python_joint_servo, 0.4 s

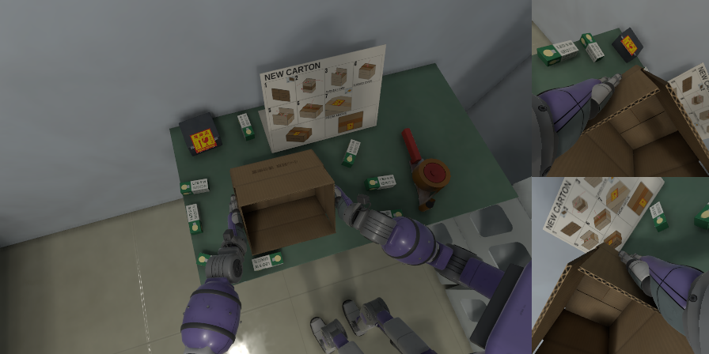R joints 43 10 -42 112 -1 -71 138, 532 60 157, 52 80 -30, 57 -58 -58, 30, tips 55 104 74, 26 144 96, 4 154 101, -18 147 95. L joints 95 68 -99 98 105 -14 81, 553 206 157, 21 -93 -30, -73 -35 58, 29, tips 55 -104 74, 27 -144 96, 4 -154 101, -18 -145 97. Torso joints 464. Base. Camera 351 280 987, 32 -15 -94, -41 -91 0
right.servo_j([0.744, 0.179, -0.727, 1.953, -0.016, -1.231, 2.402])
right.gripper.move(0.030)
right.move_thumb(0.055, 0.104, 0.074)
right.move_index(0.026, 0.144, 0.096)
right.move_middle(0.004, 0.154, 0.101)
right.move_ring(-0.018, 0.147, 0.095)
left.servo_j([1.653, 1.183, -1.723, 1.714, 1.841, -0.250, 1.405])
left.gripper.move(0.029)
left.move_thumb(0.055, -0.104, 0.074)
left.move_index(0.027, -0.144, 0.096)
left.move_middle(0.004, -0.154, 0.101)
left.move_ring(-0.018, -0.145, 0.097)
torso.move(0.464)
base.move(0.000, 0.000, 0.000)

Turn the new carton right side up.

right.servo_j([0.968, 0.164, -0.672, 1.800, 0.417, -1.485, 2.429])
right.gripper.move(0.029)
right.move_thumb(0.057, 0.103, 0.076)
right.move_index(0.026, 0.142, 0.099)
right.move_middle(0.004, 0.152, 0.104)
right.move_ring(-0.018, 0.146, 0.096)
left.servo_j([1.826, 1.024, -1.759, 1.515, 1.915, -0.716, 1.577])
left.gripper.move(0.030)
left.move_thumb(0.056, -0.103, 0.076)
left.move_index(0.027, -0.143, 0.098)
left.move_middle(0.005, -0.153, 0.103)
left.move_ring(-0.017, -0.143, 0.099)
